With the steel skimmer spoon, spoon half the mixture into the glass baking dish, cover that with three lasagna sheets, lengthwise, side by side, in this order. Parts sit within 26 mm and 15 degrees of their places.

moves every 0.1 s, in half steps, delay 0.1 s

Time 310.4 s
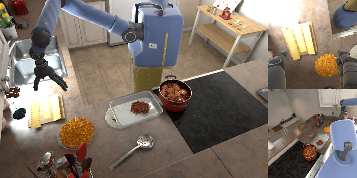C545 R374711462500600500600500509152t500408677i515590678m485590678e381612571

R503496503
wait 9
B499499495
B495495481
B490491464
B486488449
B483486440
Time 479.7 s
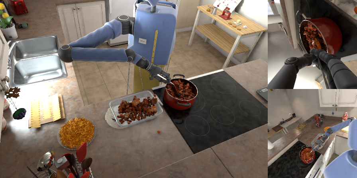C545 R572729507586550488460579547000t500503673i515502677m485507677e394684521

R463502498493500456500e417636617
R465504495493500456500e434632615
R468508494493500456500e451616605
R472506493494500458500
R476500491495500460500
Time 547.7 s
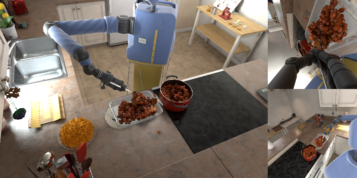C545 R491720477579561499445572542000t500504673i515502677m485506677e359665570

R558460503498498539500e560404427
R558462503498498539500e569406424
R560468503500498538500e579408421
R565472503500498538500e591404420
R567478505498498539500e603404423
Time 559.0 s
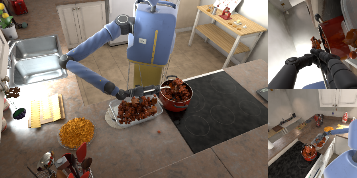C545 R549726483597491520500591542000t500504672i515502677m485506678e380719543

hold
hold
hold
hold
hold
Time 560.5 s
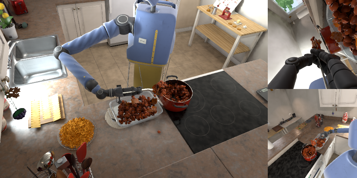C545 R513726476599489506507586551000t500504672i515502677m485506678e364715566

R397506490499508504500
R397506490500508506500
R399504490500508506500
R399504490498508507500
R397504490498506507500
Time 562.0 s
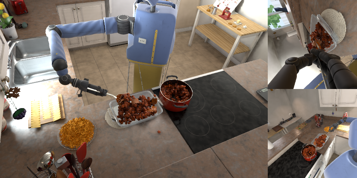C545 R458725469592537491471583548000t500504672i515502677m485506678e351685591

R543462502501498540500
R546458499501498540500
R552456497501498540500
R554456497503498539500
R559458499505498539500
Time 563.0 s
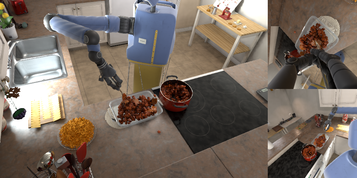C545 R485709467543590496422539548000t500504673i515502677m485505677e375640551

R567488498503500539500e607380430
R563492500502498537500e616384437
R551496500500498532500e602410453
R536498500499500523500e580436467
R517500501t500514492i500484492m500484492
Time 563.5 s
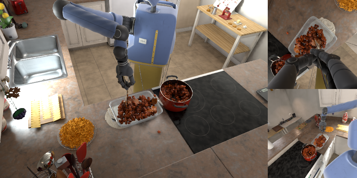C545 R498708466516599497413516548000t500504673i515502677m485505677e398616538

R505498503499500504500t500510495i500488494m500488494
hold
hold
hold
hold
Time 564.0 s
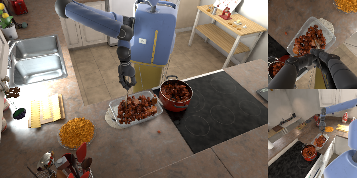C545 R499708467513599497413513548000t500503673i515502677m485505678e403612536

R504496501501500502500
R504496501
hold
hold
hold
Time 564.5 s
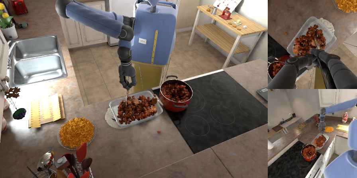C545 R499708466513599498413512548000t500503673i515502677m485505678e403612536

hold
hold
hold
hold
hold
hold
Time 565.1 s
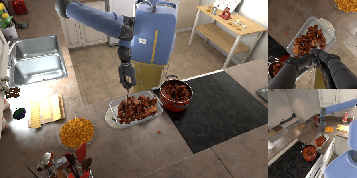C545 R499708466513599498413512548000t500503673i515502677m485505678e403612536

hold
hold
hold
hold
hold
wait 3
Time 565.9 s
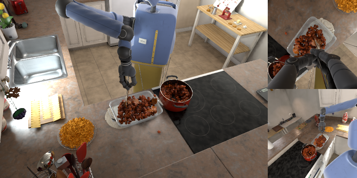C545 R499708466513599498413512548000t500503673i515502677m485505678e403612536

R515464506e517458518
R529432509500496500500e528434526
R555424519499494498500t500511493i500487493m500486493e532448514
R576442525501492496500t500510494i500487494m500487494e532474495
R589460525502490493500t500512493i500486493m500486493e535486484
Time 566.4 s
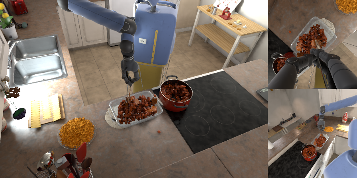C545 R505698468514599498412513546000t500503673i515502677m485505678e409602539

R594470527502490493500t500515492i500484492m500484492e535490478
R596474529502490493500t500517490i500482491m500482491e536494475
R597474530502490493500e538496475
R597474530502492493500i500482490e538498475
R599476530502492493500e542498473
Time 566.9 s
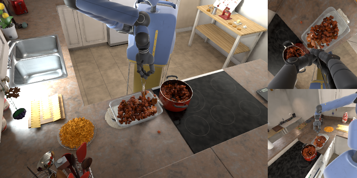C545 R532689476520598501409518537000t500504673i515502677m485505678e422597532

R601482529500492494500e545500470
R601490529500492494500e549502469
R603496530501492496500e554504465
R603500530501494496500e556512460
R603502530501494496500e556524454
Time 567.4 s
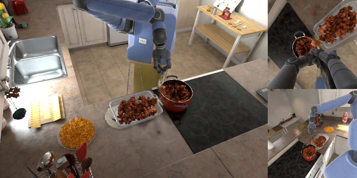C545 R556686483523597502408522531000t500504673i515502677m485505678e435596526

R604502532503494495500e559522457
R605500530501494496500e566514465
R605500530501496496500e568508471
R603500530501496496500e569508474
R597502530501494496500e566510476
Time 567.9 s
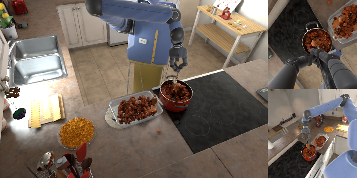C545 R586687491527596505407525527000t500504673i515502677m485505678e458599515

R577514522e553516476
R554530516499498496500e537522477
R532544508e519530476
R515552506e509532476
R498554501e495534479
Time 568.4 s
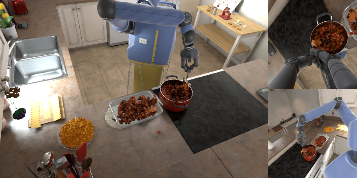C545 R601695495529596505407527524000t500504673i515502677m485505678e469604509

R485552499e481534481
R474548498e472532486
R467544496
R460534495
R453516493
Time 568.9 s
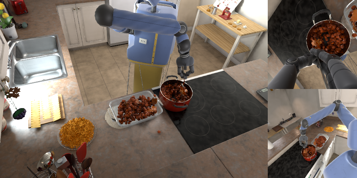C545 R596707494529595505407527524000t500504673i515502677m485505678e464610506

R447492488t500514491i500484492m500483492
R444476485498500501500t500510494i500488494m500487494
R442486486497500503500i500487493m500486493
R442510486
R449538488501502496500t500514492i500485492m500484492
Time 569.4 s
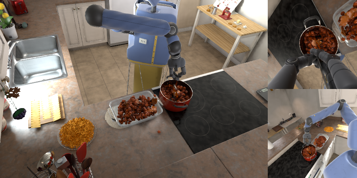C545 R581707491529596504407528524000t500503673i515502677m485505678e450611509

R456554489504500486500t500516490i500483491m500483491e416566495
R459558493505500477500t500517489i500482490m500482490e400586498
R465552495505500471500e389602504
R465546497506500466500e382614513
R468540498507500466500t500517490
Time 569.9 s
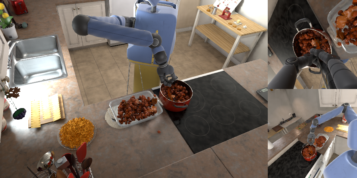C545 R570720488544590507412541525000t500503673i515501677m485504677e427629510

R474538498507500464500
R485540499507500464500
R501536502507500470500
R520530508506500479500
R539522510502500487500
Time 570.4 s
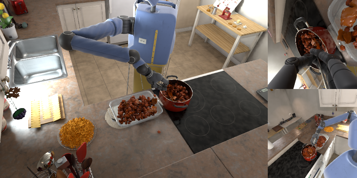C545 R564728487570571512430565529000t500503673i515501677m485504677e402658516

R546514512500500494500
R546510512501500496500
R540508512501500491500
R520502508503500484500
R497494503503500478500e459552529
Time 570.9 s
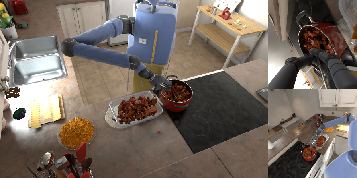C545 R572731489576563513436571530000t500503673i515501677m485505677e403668513

R476488498506500473500
R463488496506500466500
R455494492506500462500
R450502490507500459500
R453510491509498457500
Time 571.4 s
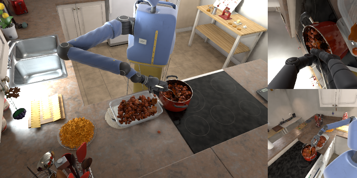C545 R565730488588545515452582533000t500504673i515502677m485506678e390683524

R459514491509498457500
R467512490507498459500
R474508492507498459500e484594546
R478494493507498464500e488578540
R481480494506498468500e494564532
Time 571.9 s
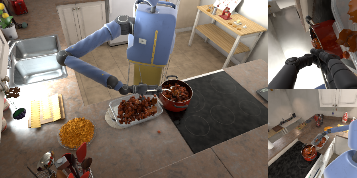C545 R554732485598511519483591538000t500504673i515502677m485506677e380708538

R485472494506498475500
R490474497506500479500
R497484499504500486500
hold
hold
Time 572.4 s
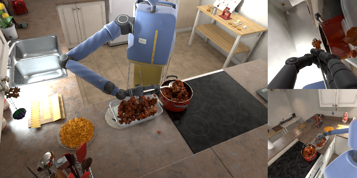C545 R549726484597490520500591542000t500504673i515502677m485506677e380719543

R503498501
hold
hold
R503498503501500497500
R501498502
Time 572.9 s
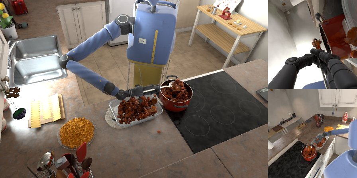C545 R549726484597490520501591542000t500504673i515502677m485506677e380719543

hold
hold
hold
R481498494502502499500
R457498485504506499500
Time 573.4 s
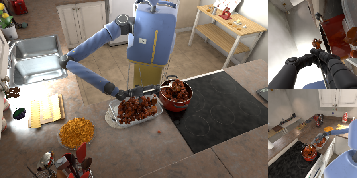C545 R549726484597489520502590543000t500504673i515502677m485506677e379720545

R428498476504508499500
R414498470506510498500
R406498466508512499500
R406500464508512499500e460486558
R406500464506510500500e465482552
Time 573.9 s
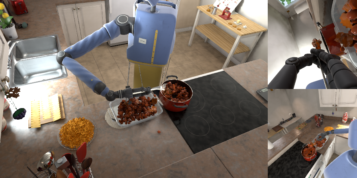C545 R530727477599488512505588547000t500504673i515502677m485506677e371718556

R406502466503510503500e470484548
R404504467501508504500
R406502471500508506500
R405504469501508508500
R406504471498508507500
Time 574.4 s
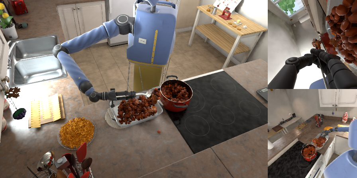C545 R500728466600493502505587549000t500504673i515502677m485506677e361710571

R408506470498508507500
R408504470499508509500
R408504470501506508500
R408504472499506509500
R421496474499506515500
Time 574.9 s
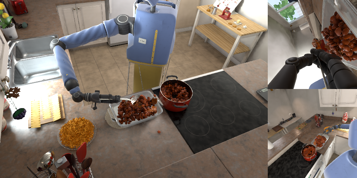C545 R477730458600500495502588548000t500504673i515502677m485506677e357705577

R437488475499506523500
R467478484498504530500
R497474492498500537500e502428482
R521470499498498539500e506426473
R532470500499498540500e512424466
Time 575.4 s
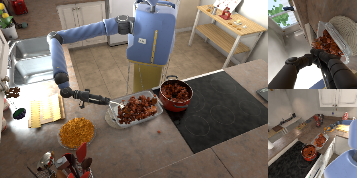C545 R463728453597522491485587547000t500504673i515502677m485506677e355689577

R534470501499498540500e515422463
R538466500501498540500
R542466500501498540500
R546460499501498540500
R551458500503498539500
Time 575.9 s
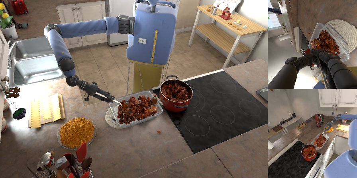C545 R471722452584554492455577546000t500504673i515502677m485505677e359669567

R554456498503498541500
R558458497502498544500
R561464498501498542500
R563468500503498541500e577404429
R563472500503498541500e589402427
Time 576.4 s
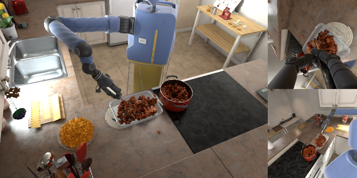C545 R484713451560580494431555547000t500504673i515502677m485505677e373647551

R565478499503498539500e601400430
R569482498503498539500e612398432
R567488498503500539500e617412435
R563492500502500537500e619426439
R551496500501498529500e603440455
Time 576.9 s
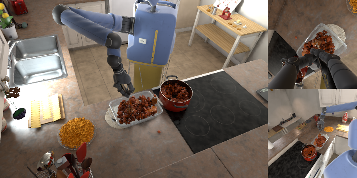C545 R502708450525597496415524547000t500504673i515502677m485505677e406617530

R538498500501498521500e581450470
R520498502502500512500
hold
hold
hold
